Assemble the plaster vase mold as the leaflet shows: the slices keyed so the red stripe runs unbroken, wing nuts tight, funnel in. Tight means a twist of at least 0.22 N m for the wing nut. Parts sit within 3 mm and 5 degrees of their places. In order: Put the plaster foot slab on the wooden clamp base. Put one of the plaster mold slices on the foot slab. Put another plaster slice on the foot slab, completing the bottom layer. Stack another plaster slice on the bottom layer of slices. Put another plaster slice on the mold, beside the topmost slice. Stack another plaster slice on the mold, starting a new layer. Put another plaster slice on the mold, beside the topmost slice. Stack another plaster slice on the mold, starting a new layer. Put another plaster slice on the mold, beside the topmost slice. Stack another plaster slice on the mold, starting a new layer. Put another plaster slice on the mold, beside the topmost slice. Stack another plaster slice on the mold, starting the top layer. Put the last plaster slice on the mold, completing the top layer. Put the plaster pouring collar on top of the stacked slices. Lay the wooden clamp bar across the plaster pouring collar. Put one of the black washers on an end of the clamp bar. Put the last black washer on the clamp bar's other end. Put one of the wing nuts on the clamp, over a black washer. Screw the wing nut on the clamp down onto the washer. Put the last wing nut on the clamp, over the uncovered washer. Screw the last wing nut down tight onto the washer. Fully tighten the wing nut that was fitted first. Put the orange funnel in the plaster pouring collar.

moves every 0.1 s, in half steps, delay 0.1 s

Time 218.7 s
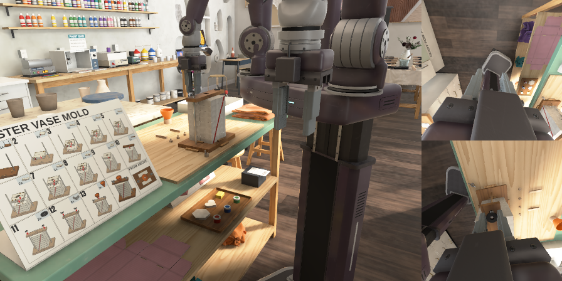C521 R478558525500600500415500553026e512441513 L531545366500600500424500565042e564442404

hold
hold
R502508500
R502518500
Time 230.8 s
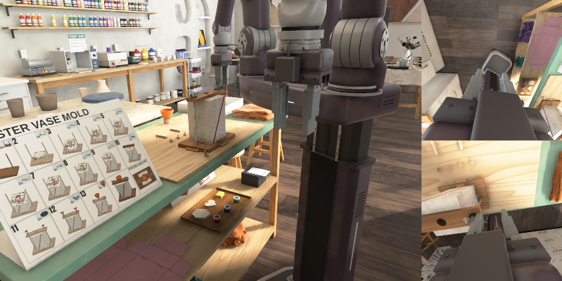C521 R509559570499600501552500586042e524444532 L531545366500600500424500565042e564442404

R512498472
R502500472
R493500472
R484500474
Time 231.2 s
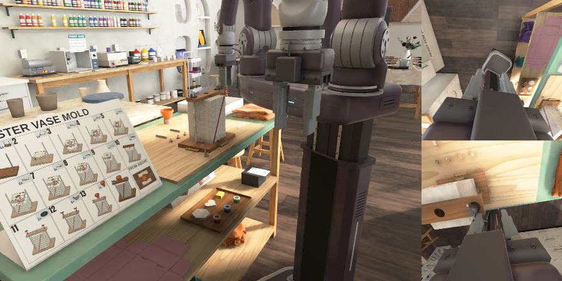C521 R511559565499600501552499585042e525442529 L531545366500600500424500565042e564442404

R478500482
R472498490
R466498501
R464498513
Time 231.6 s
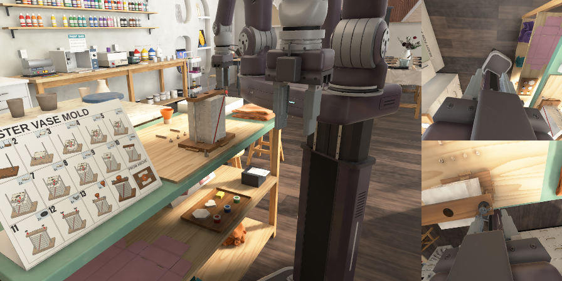C521 R506559561500600501552499586042e522443528 L531545366500600500424500565042e564442404

R464500521
R468500525
R480500526
R490498526
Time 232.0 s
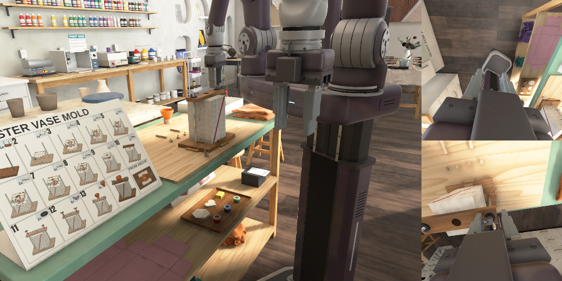C521 R499559566500600501552499586042e519444532 L531545366500600500424500565042e564442404

R502498526
R510498526
R518498522
R524498518
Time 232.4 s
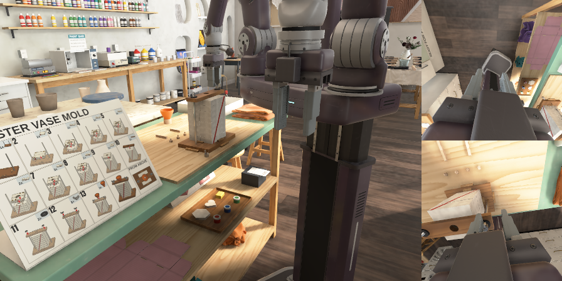C521 R500559571499600501552500586043e519445535 L531545366500600501424500565042e564442404

R530500509
R532500497
R536500485
R536498477
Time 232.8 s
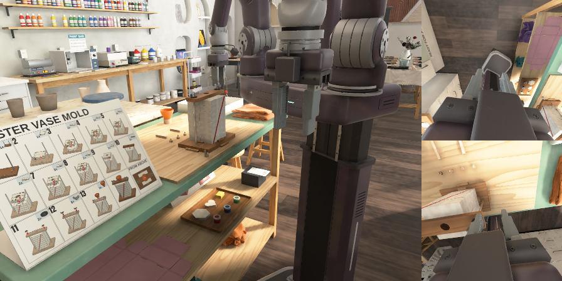C521 R505559572499600501552500586043e522445535 L531545366500600500424500565042e564442404

R532498473
R524498472
R512500472
R503500470
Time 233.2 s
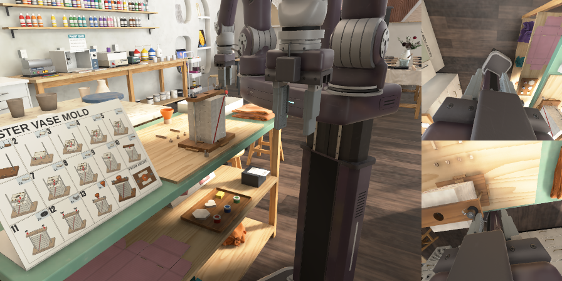C521 R511559567499600501552499586042e525443531 L531545366500600500424500565042e564442404

R493500472
R486500476
R490498484
hold
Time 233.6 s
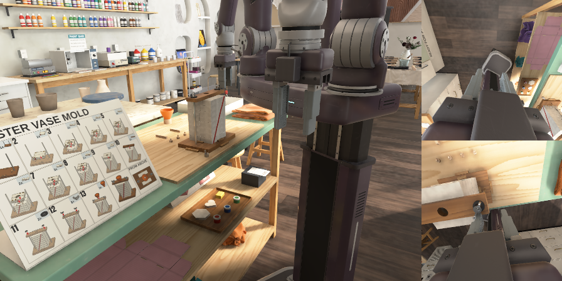C521 R510559562500600501552499586042e524442528 L531545366500600500424500565042e564442404

R498498498
hold
R498498498
R488498498
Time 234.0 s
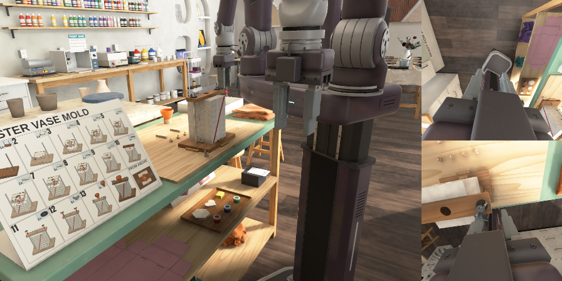C521 R510559562500600501552499586042e524442528 L531545366500600500424500565042e564442404

R476498498
R466498503
R464500511
R464500519
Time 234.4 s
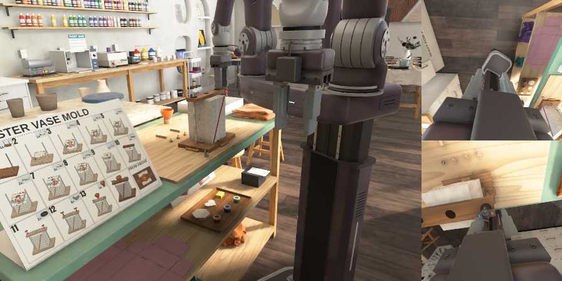C521 R505559562500600501552499586042e521443529 L531545366500600500424500565042e564442404

R468500523
R478500526
R490498528
R502498526
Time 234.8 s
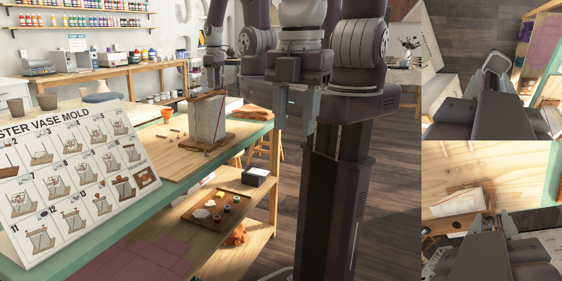C521 R498559567500600501552499586043e519445533 L531545366500600500424500565042e564442404

R510498526
R518498522
R524498516
R530500507
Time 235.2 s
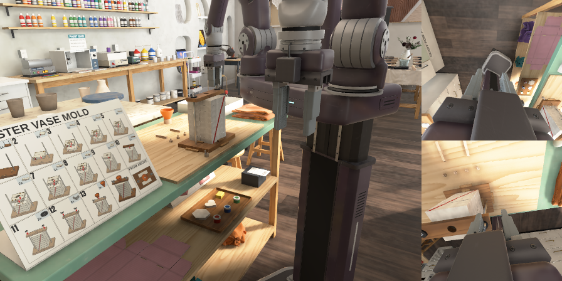C521 R501559572499600501552500586043e520445535 L531545366500600500424500565042e564442404

R534500497
R536500487
R536498479
R530498473
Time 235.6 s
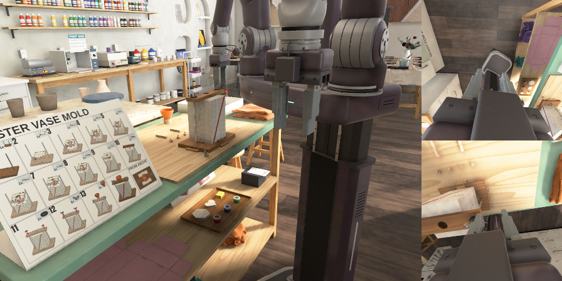C521 R507559571499600501552500586042e523444534 L531545366500600500424500565042e564442404

R524498472
R513500470
R503500470
R490500474
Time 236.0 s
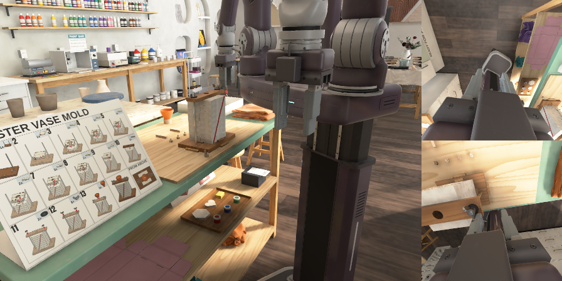C521 R512559566499600501552499586042e525443530 L531545366500600500424500565042e564442404

R484498476
R478498482
R472498490
R468500501
